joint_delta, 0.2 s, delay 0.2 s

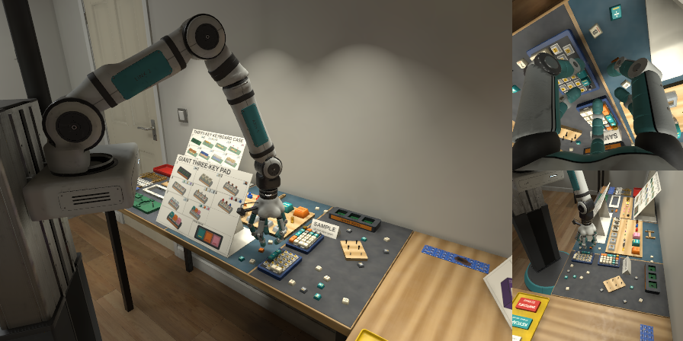R joints -8 53 105 0 21 -38, 545 71 80, 0 0 -100, 69 73 0, 59, tips 0 -42 147, 33 -11 147, 21 29 147, -20 28 147, -33 -11 147. Torso joints 872. Base. Camera 255 -787 644, 26 90 -34, 96 -29 -2

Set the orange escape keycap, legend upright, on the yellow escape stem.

R467505501503494531476t500509500i499501500m498498499r501499500l502502500 B500500500
